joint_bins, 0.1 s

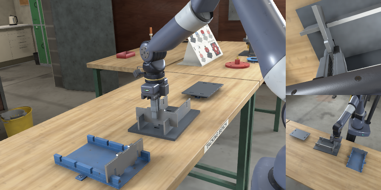R joints 30 42 81 0 57 -19, 483 -245 61, 0 0 -100, -19 -98 0, 6. Torso joints 507. Base. Camera 224 605 440, 32 -89 -32, -95 -32 -6

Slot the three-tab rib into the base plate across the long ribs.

128 129 129 128 127 128 0 128 128 128 128
